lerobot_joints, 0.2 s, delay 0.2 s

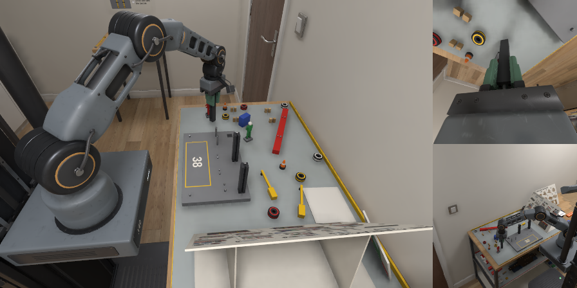R joints -53 51 69 1 60 96, 408 458 123, -1 0 -100, -70 -72 0, 20. Torso joints 572. Base. Camera 347 -345 609, 7 74 -67, 100 -9 1
{"j1.pos": -52.6, "j2.pos": 50.6, "j3.pos": 69.2, "j4.pos": 0.6, "j5.pos": 60.3, "j6.pos": 96.5, "grip.pos": 21, "t1.pos": 571.6, "forward.pos": 0.0, "left.pos": 0.0, "turn_left.pos": 0.0}

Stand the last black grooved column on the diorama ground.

{"j1.pos": -44.2, "j2.pos": 43.2, "j3.pos": 77.6, "j4.pos": 6.4, "j5.pos": 58.7, "j6.pos": 62.7, "grip.pos": 0, "t1.pos": 571.6, "forward.pos": 0.2, "left.pos": 0.0, "turn_left.pos": 0.0}
